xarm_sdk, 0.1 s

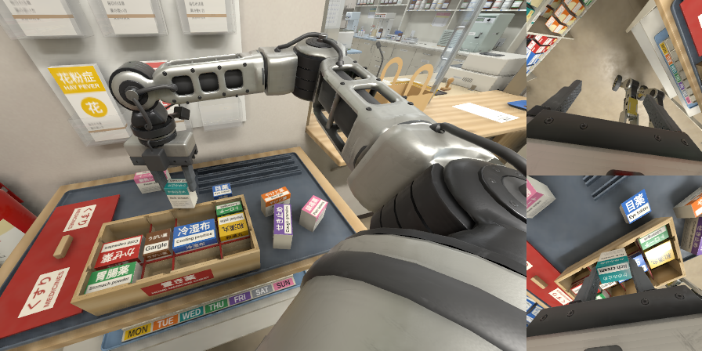R 452 -153 170, 0 0 -100, -72 -69 0, 51. L 289 350 196, 0 0 -100, 17 -99 0, 110. Base. Head -46 41. Camera 99 -61 466, 53 -55 -65, -72 -69 0
right.set_servo_cartesian([451.8, -153.0, 169.7, 179.7, -0.1, -46.0])
right.set_gripper_position(393)
left.set_servo_cartesian([289.1, 349.5, 196.0, -179.8, 0.0, 9.9])
left.set_gripper_position(850)
base.move(0.0, 0.0, 0.0)
head.move(-46.0, 40.7)

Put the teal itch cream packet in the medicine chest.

right.set_servo_cartesian([466.1, -103.1, 167.7, 179.7, -0.1, -33.0])
right.set_gripper_position(369)
left.set_servo_cartesian([289.2, 349.4, 195.8, -179.9, 0.1, 9.9])
